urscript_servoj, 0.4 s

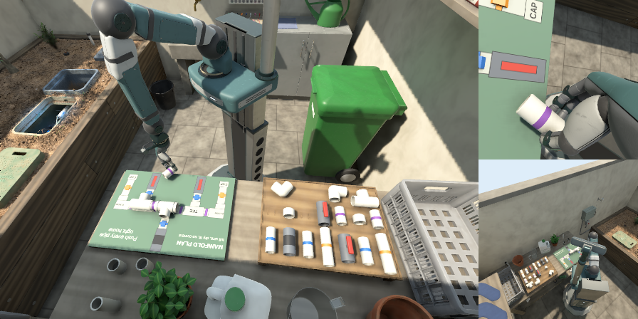R joints -3 55 127 -2 87, 393 53 931, -6 60 -80, 8 -79 -60, 27, tips 15 24 124, 25 66 126, 6 66 125. Torso joints 877. Base. Camera 537 697 1732, -39 -47 -79, -75 67 -2
servoj([-0.0564, 0.9685, 2.2183, -0.0432, 1.5226])
rq_move(183)
set_thumb([0.015, 0.024, 0.124])
set_index([0.025, 0.066, 0.126])
set_middle([0.006, 0.066, 0.125])
set_torso([0.877])
set_base([0.000, 0.000, 0.0000])

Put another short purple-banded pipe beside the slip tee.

servoj([-0.0353, 0.8710, 2.0227, 0.2485, 1.0670])
rq_move(223)
set_thumb([0.018, 0.056, 0.113])
set_index([0.022, 0.049, 0.120])
set_middle([0.005, 0.050, 0.119])
